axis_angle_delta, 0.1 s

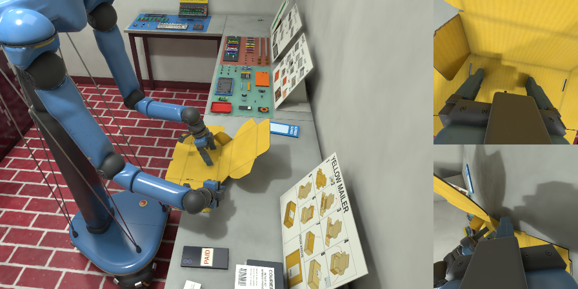R 587 -173 842, 33 76 -56, -1 -59 -81, 0. L 519 37 819, 35 -1 -94, -2 -100 0, 94. Base. Camera 655 -957 1773, -8 74 -66, 99 11 0

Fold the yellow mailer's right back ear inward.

right position: -3.1 0.8 1.8; rotation: -0.98 -0.15 -0.13 3.8; gripper: 0.0
left position: -0.1 0.1 -1.3; rotation: -0.39 0.89 -0.25 0.6
